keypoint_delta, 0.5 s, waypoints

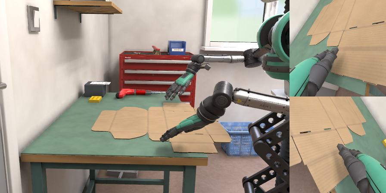R 222 337 1456, 9 99 11, -87 13 -48, 27, tips 56 104 74, 26 140 102, 5 153 102, -18 145 98, -40 123 86. L 154 353 794, 3 100 -3, 69 -4 -72, 30, tips 56 -104 75, 27 -144 96, 5 -152 103, -18 -144 97, -40 -121 88. Base. Camera 1152, 0 22 97, 100 -2 0

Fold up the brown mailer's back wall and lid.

R556497466468498531484499498t500500500i500504495m500500500l500500500 L457513487482508532487490547t500500500i500500499m499499498r500500500l500498498 B500500500
